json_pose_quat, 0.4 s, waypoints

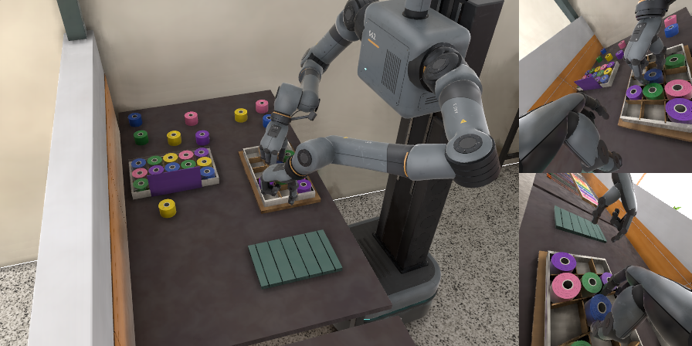R 432 -49 50, 0 -1 -100, 77 64 0, 28, tips 17 14 123, 26 72 125, 6 45 64, -14 43 57. L 498 139 104, 0 1 -100, -64 77 1, 41, tips 17 -7 123, 27 -85 125, 6 -44 75, -13 -40 67. Base. Camera 864 1023 997, -25 -72 -65, -94 34 -1
{"right": {"position": [0.432, -0.049, 0.050], "rotation": [0.003, 0.425, 0.905, -0.004], "gripper": 0.028, "thumb": [0.017, 0.014, 0.123], "index": [0.026, 0.072, 0.125], "middle": [0.006, 0.045, 0.064], "ring": [-0.014, 0.043, 0.057]}, "left": {"position": [0.498, 0.139, 0.104], "rotation": [0.001, -0.341, 0.940, 0.003], "gripper": 0.041, "thumb": [0.017, -0.007, 0.123], "index": [0.027, -0.085, 0.125], "middle": [0.006, -0.044, 0.075], "ring": [-0.013, -0.040, 0.067]}, "base": [0.000, 0.000, 0.000]}

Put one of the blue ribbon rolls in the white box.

{"right": {"position": [0.432, -0.048, 0.047], "rotation": [0.002, 0.427, 0.904, -0.005], "gripper": 0.013, "thumb": [0.018, 0.020, 0.123], "index": [0.025, 0.066, 0.124], "middle": [0.006, 0.044, 0.064], "ring": [-0.013, 0.043, 0.057]}, "left": {"position": [0.498, 0.138, 0.104], "thumb": [0.017, -0.006, 0.123], "middle": [0.006, -0.044, 0.074], "ring": [-0.013, -0.040, 0.066]}}
